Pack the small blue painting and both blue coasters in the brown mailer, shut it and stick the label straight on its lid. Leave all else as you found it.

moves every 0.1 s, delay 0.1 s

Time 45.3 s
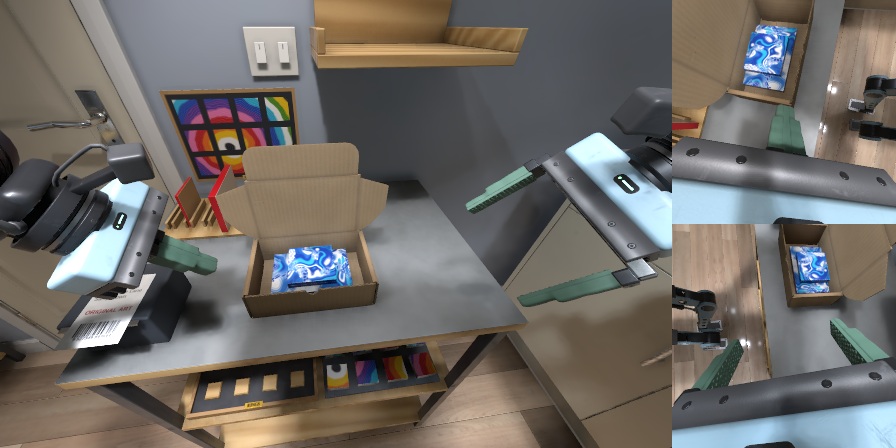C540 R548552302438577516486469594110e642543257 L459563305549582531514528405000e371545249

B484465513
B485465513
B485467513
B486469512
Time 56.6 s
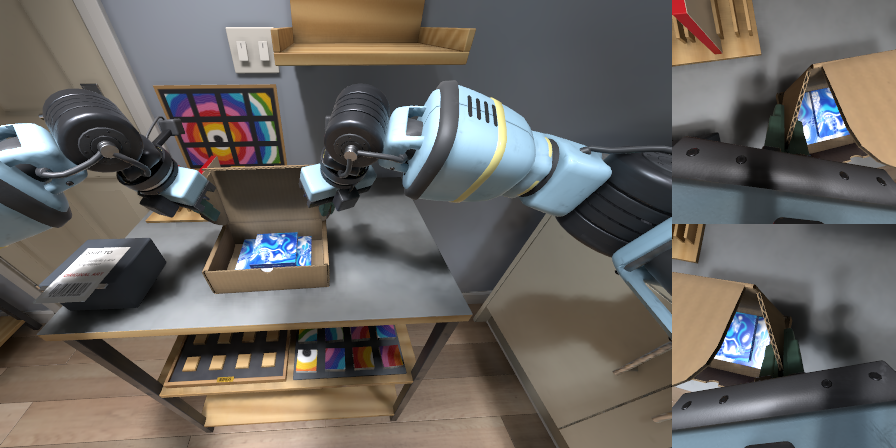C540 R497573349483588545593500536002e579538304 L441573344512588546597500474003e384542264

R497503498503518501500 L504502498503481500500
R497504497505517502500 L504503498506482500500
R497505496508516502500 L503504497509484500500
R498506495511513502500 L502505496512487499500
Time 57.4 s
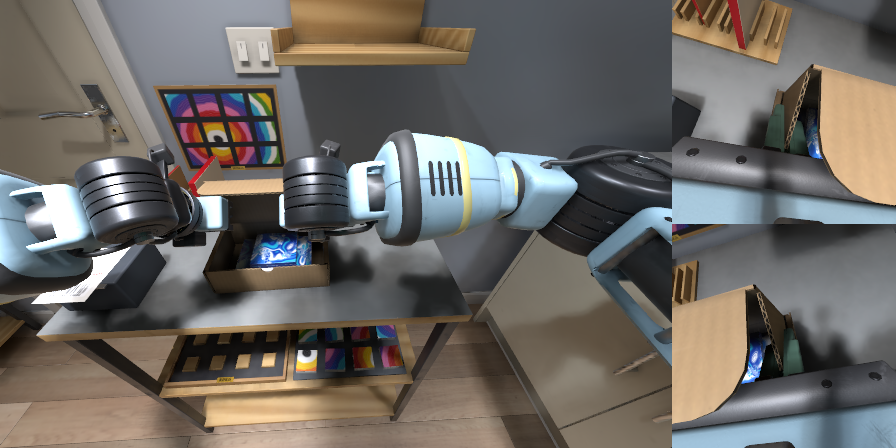C540 R494576345497568574600501503002e573538305 L444575341494568573600499509003e382545263

R502509495516501501500 L499508496517499501500e493515491
R502508496514501501500 L499508496515500501500e493516491
R501507497510501501500e495501500 L499506497512500501534e496513494
R501505498505501500500e495497500
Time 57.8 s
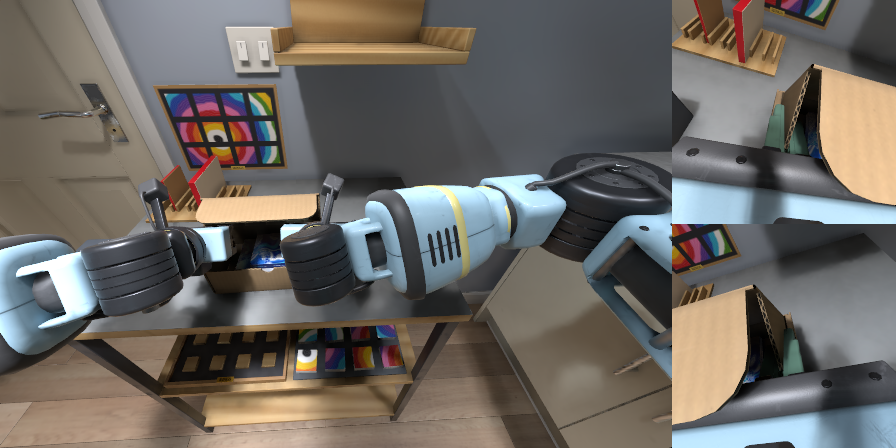C540 R495579344497546589600503502002e571540305 L444579339492547588600499509008e379553258

hold
L500500500500500499500
hold
hold
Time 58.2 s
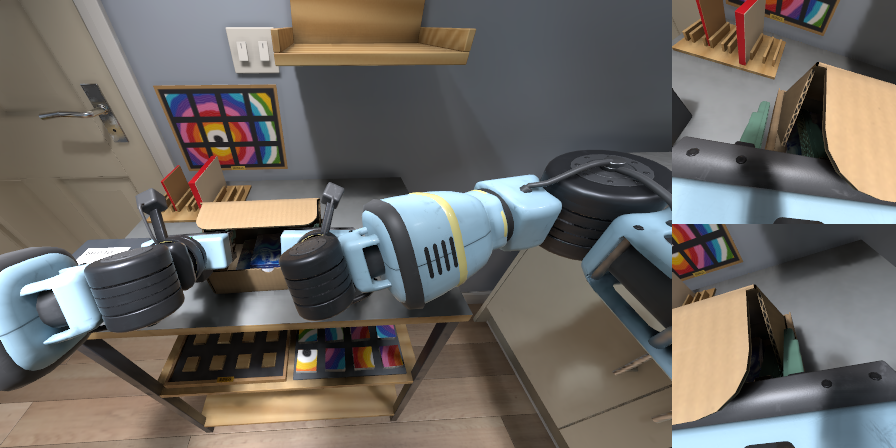C540 R495580343497545589600503502002e571540305 L444579339493546589600498509037e378554258

L500500499500500501500
L500501489500505505500
L500502477499511508500
L500501470498514509500
L500500469496514508500
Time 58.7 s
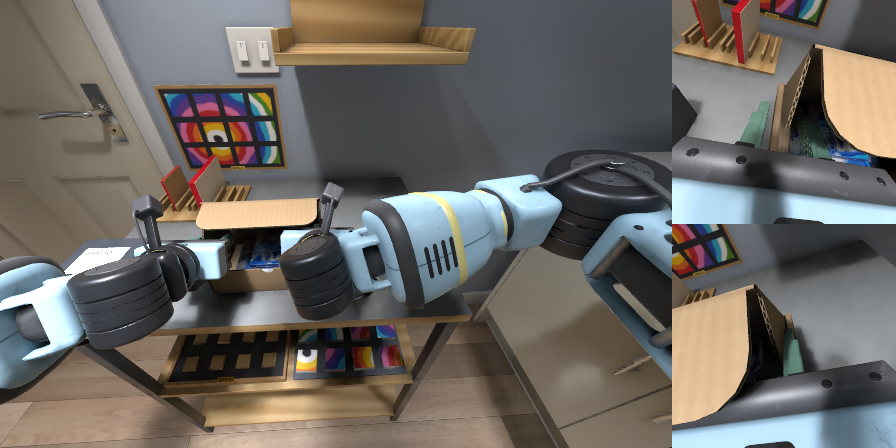C540 R495579343497545589600503502002e571540305 L444580332498546589600506499037e373553252

L501497472491510503500e487485482
L503492477485505497464e492479490
L506487480482501493500e497479497
L508484481482500492500e500479500
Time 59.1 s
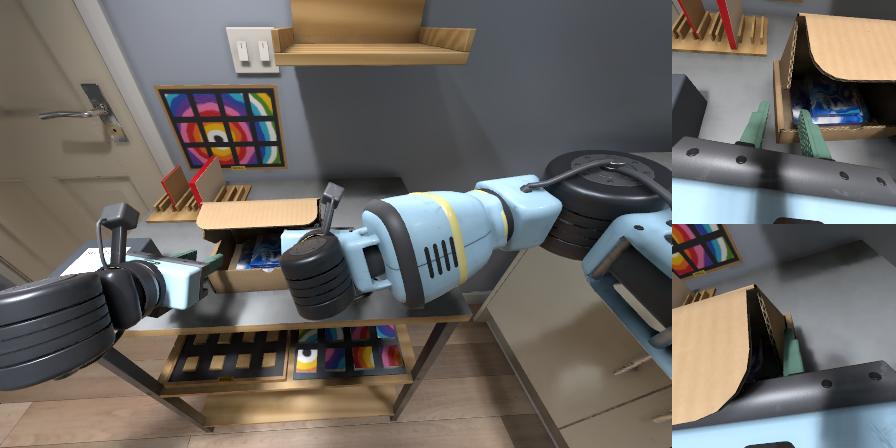C540 R495579343497545589600503502002e571540305 L445578322508556582599507486035e370547247

L511481481482500492500
L514478482482500492500
L515475485482500491500
L516472490483500491500
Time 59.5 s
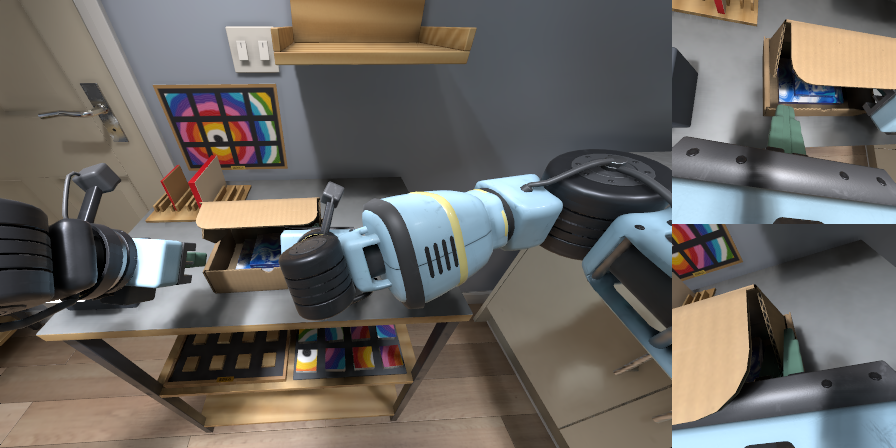C540 R495579343497545589600502502002e571540305 L450568313517576562598489486000e371537249

L516471496483500491500
L517472503482500491500
L516475511482500491500
L516479519483500491500
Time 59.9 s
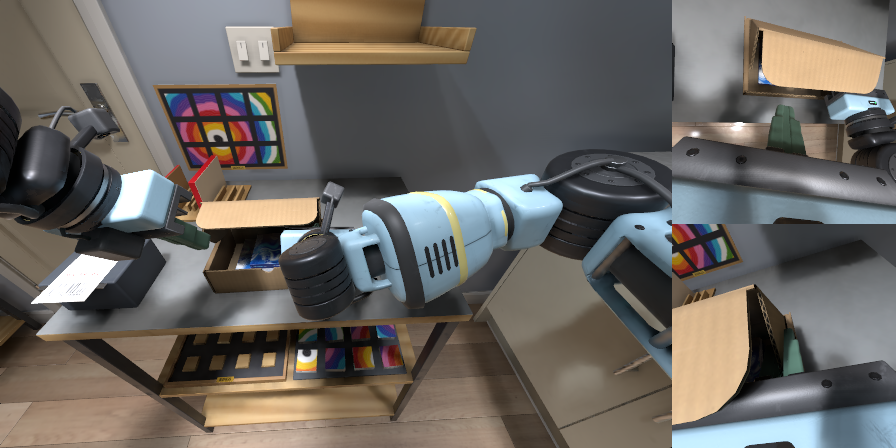C540 R495579343497545589600502502002e571540305 L457555312528587541596473491000e378531256

L515486526483501490500
L515493531483501490500
L514499535484500491500
L514502535485500491500
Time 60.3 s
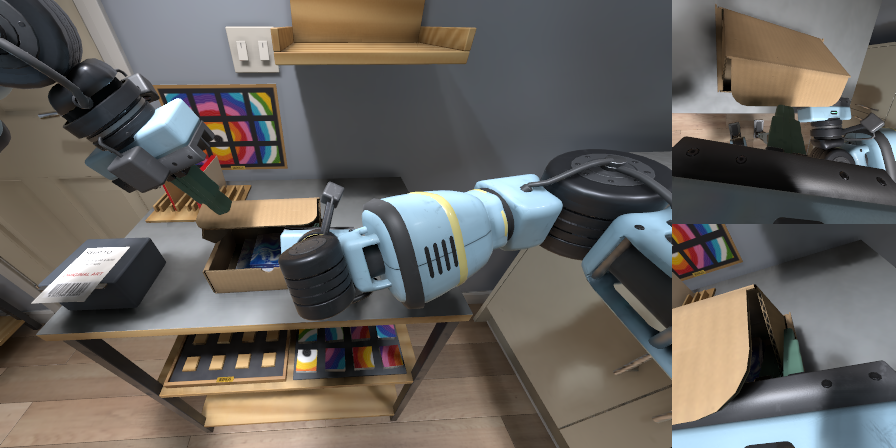C540 R495579343497545589600502502002e571540305 L464550324541589518591458499000e390531268

L510507528488500493500
L506511519492500495500
L503508509
L501503503
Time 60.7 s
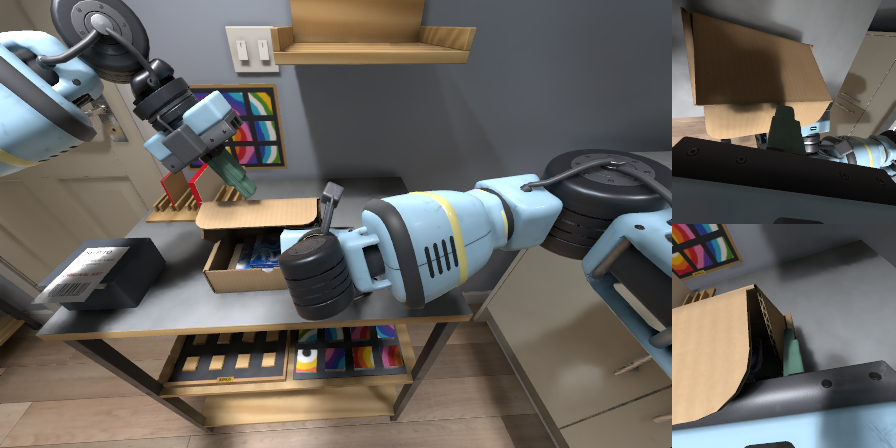C540 R495579343497545589600502502002e570540305 L468553334550587503586450506000e398534274

L500501501500500500500
hold
L500500500
hold
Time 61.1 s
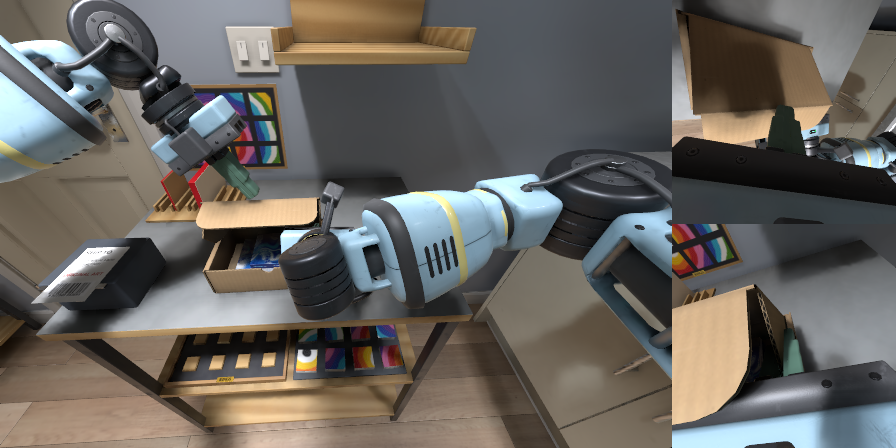C540 R495579343497545589600502502002e570540305 L468554335550587503586450506000e398534274

hold
hold
L499499501
hold
L500500500
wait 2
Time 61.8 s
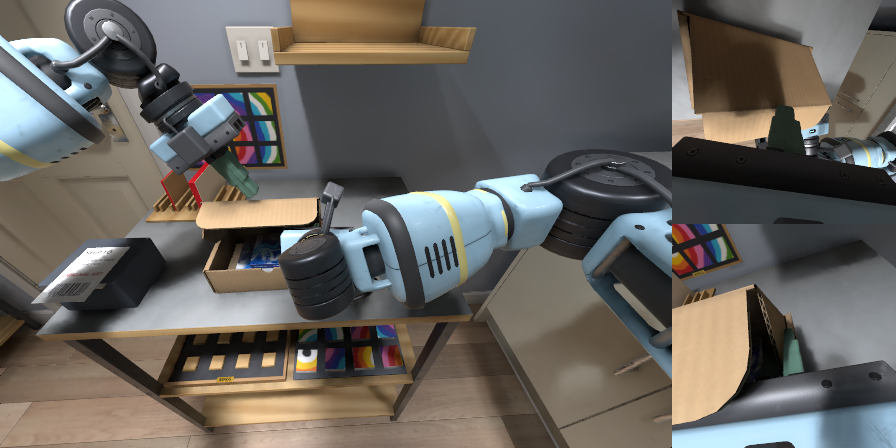C540 R495579343497545589600502502002e570540305 L468554335550587503586450506000e398534274

L503505498e498500499
L506510496e497500498
L504508497e498502499
R500502500499500500534
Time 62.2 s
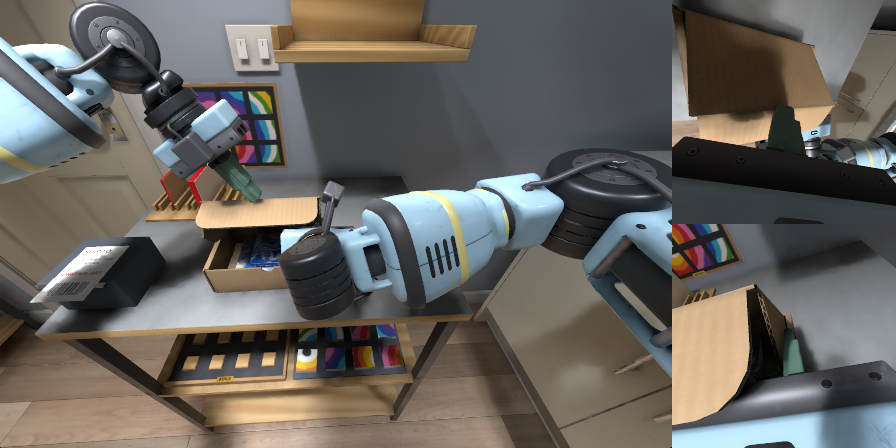C540 R495579343497545589600503502002e571540305 L469555334550587504586450506000e397533274

hold
hold
L501502501500499500500
hold
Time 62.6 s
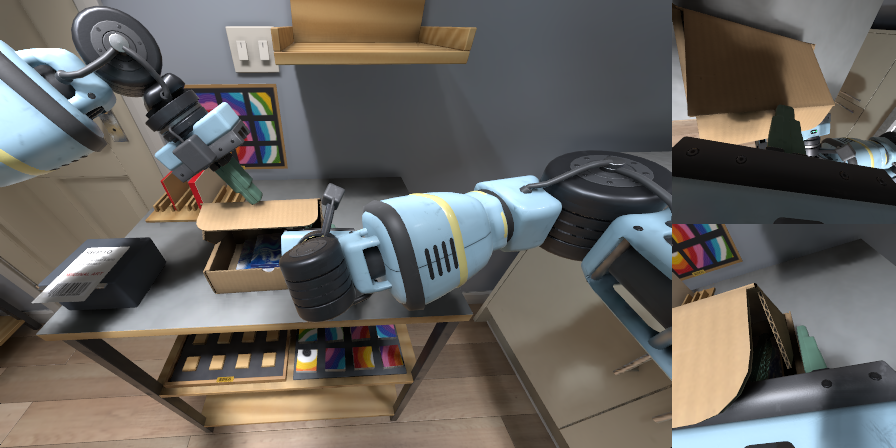C540 R495580343497545589600503502036e571540305 L469556333550587504586450506000e397534274

hold
R501500499500499499500
R503501489500494496500
R505502479500489492500
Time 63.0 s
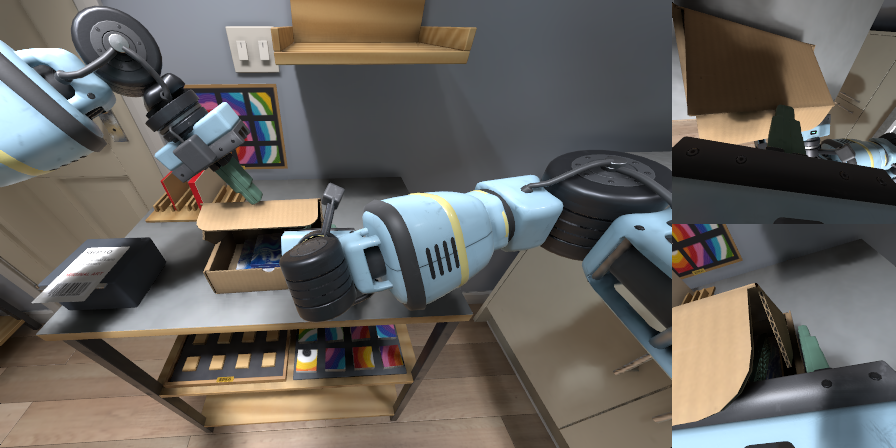C540 R495580342497545589600501503036e571540305 L469556333550587504586450507000e397534274

R505502472501486490500
R506501470500485489500e513489498
R506497472497484491500e518484496
R507493475494484492500e523484494 L501503500
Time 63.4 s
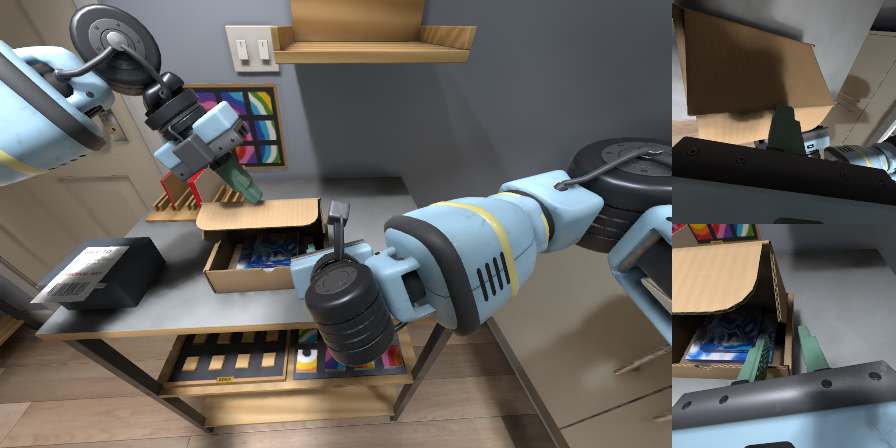C540 R497579329482548586595486527036e578534304 L469555333550587504586450507000e397533274

R508491481492484494500e530484492 L501505496
R510492488491484495464 L501508491
R511491496491484495500 L501510489
R511489502491484495500 L501511489
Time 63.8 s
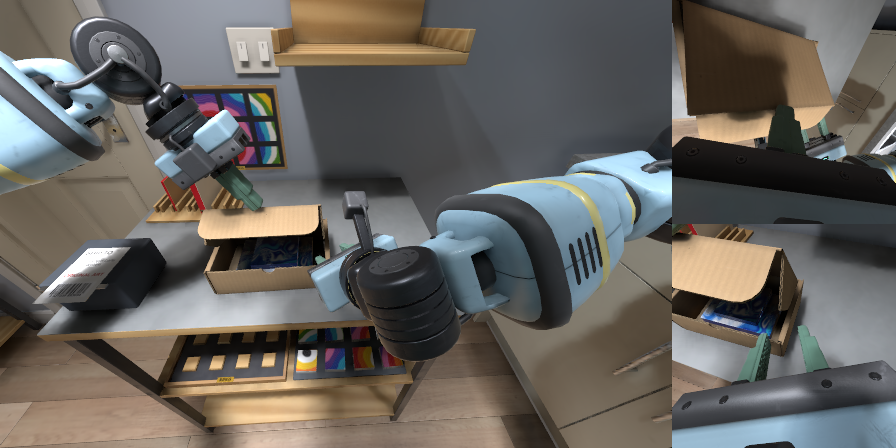C540 R501576323468560573584483551021e592529300 L469558330550587504586450507000e395535272

R509483507492483496500 L501511490
R507479509493483498500 L501511491
R501475510493482498500e522484484 L501507494
R496474510493482498500
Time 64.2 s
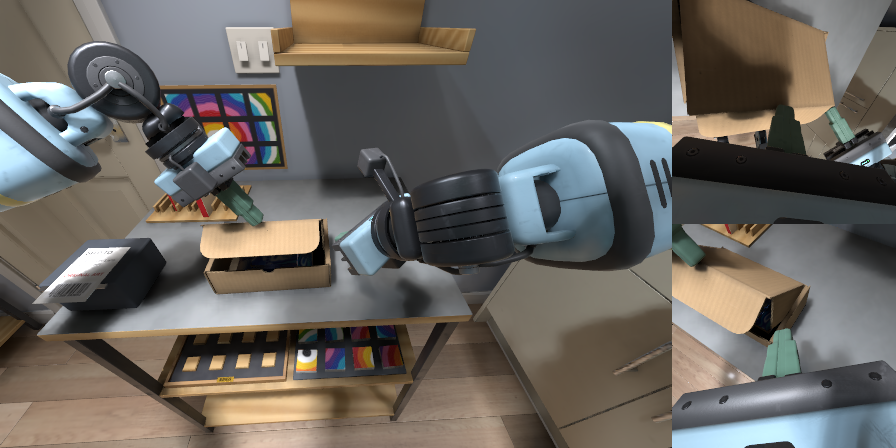C540 R504567327454569556568487572000e606524292 L470562327550587504586450507000e392537271

R489475511494482498500
R483480512494482499500
R477486513494482499500
R474491514494482498500
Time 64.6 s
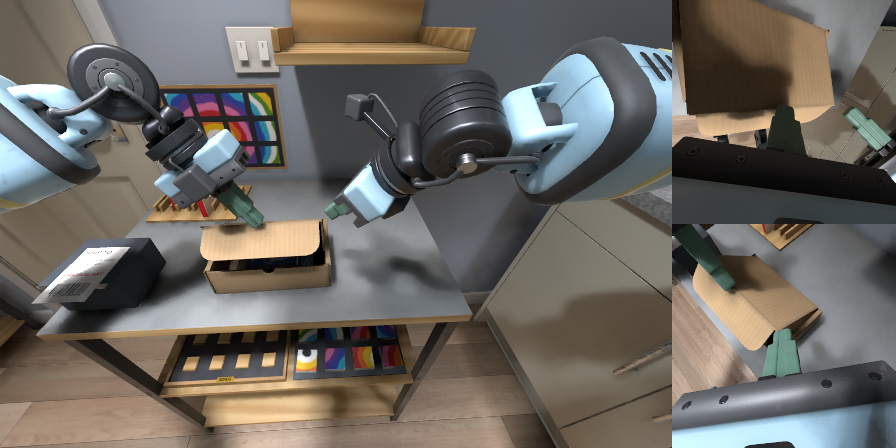C540 R497558332443574535546494588000e603521293 L470562327550587504586450507000e392537271

R471497514494481498500
R470502515494481498500
R470508516495482498500
R470511516495482498500
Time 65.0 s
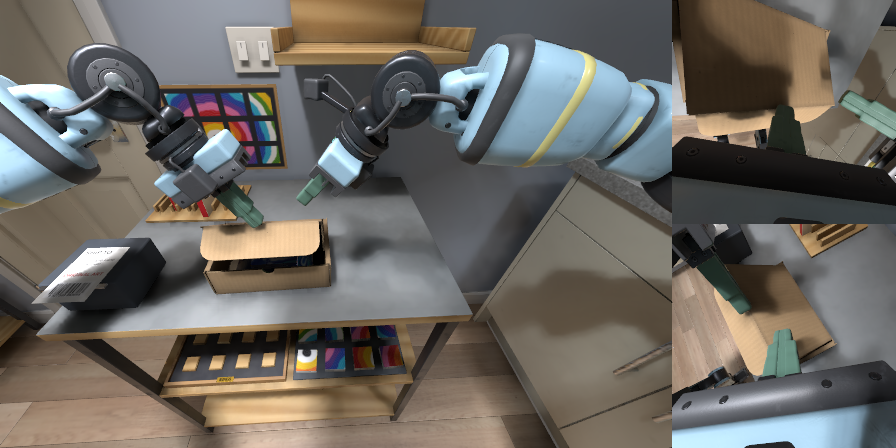C540 R486558338439578515524500597000e592524299 L470562327550587504586450507000e392537271

R471515515495482498500
R473518512496483498500
R479519505497487498500
R487517499498492499500
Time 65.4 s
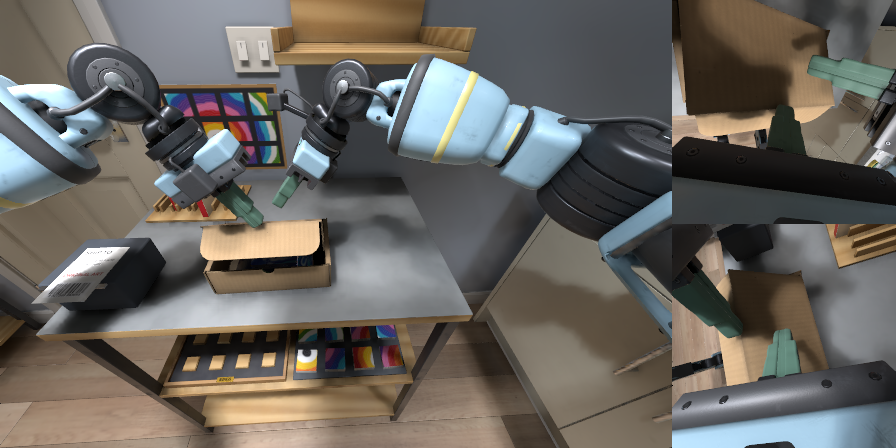C540 R475565343441580493498507600000e572532304 L470562327550587504586450507000e392537271

R495509498499496500500
R499503500
hold
hold
hold
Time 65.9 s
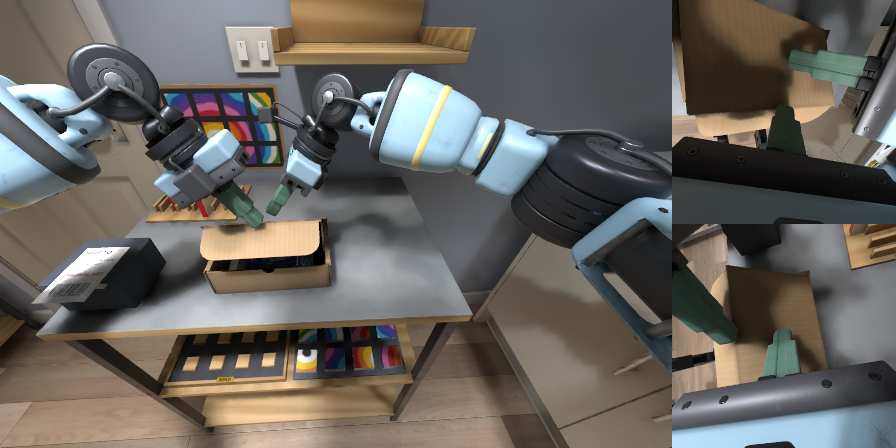C540 R472569343442580488493509599000e566535305 L470562327550587504586450507000e392537271

hold
L500501500
L500502500
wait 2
R501506498500501500500
R502511497501502500500 L500502499
R502509498 L501502488502500500500
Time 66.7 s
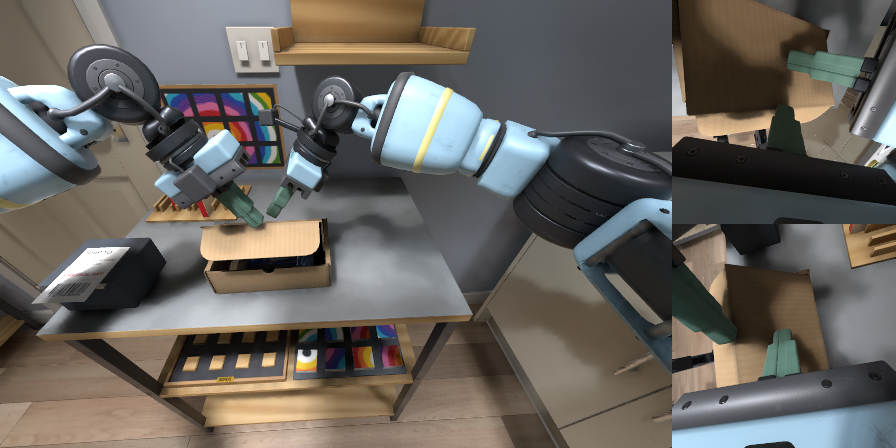C540 R473571342442581490494508599000e568536305 L470562327550587504586450507000e392538271

L501503476504500500500
L501506471505500500500
L502511473504500501500
L502513484503501501500
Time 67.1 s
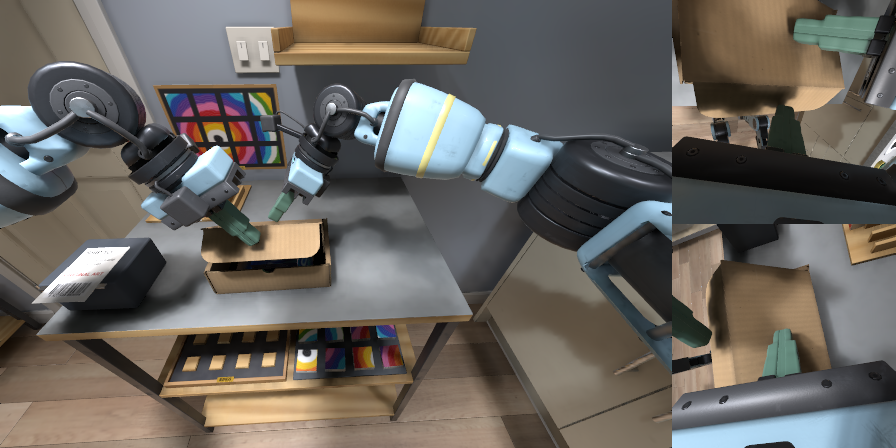C540 R473572342441581490494508600000e568536305 L470565316549587510587450504000e385539265

L501512497
L499511504502500500500
L500510506503500500500
L500509507503500500500
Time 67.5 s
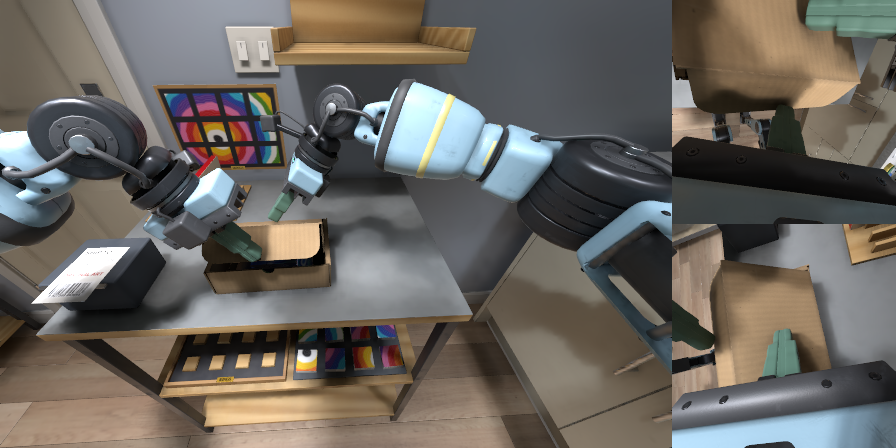C540 R473572342441580490494508600000e568536305 L470569316549586512587450501000e384541264

L500508508503500500500
L499507509503500500500
L499506509503500500500
R500502499501500500500 L499505509503500500500
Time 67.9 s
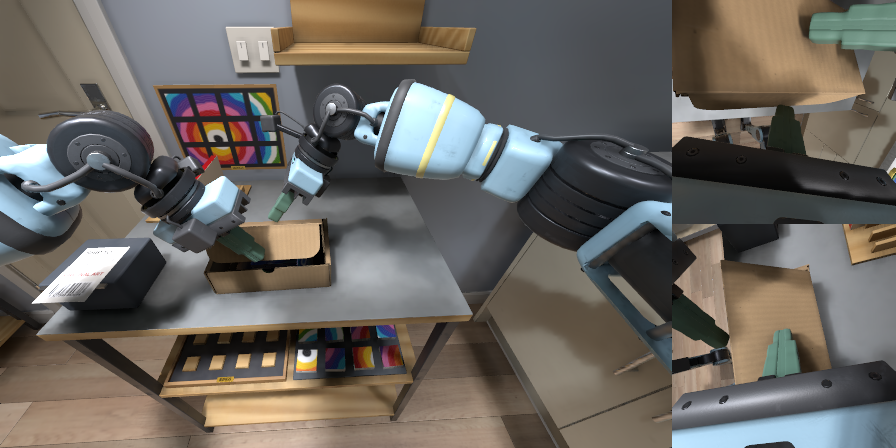C540 R473572342441580490494508600000e568536305 L470573319549586516587451499000e384543264

R500503497502500500500 L500504507503500500500
R501505495503500500500 L500506504
R501508494504500500500 L500509501
R501508494504500500500 L500511500
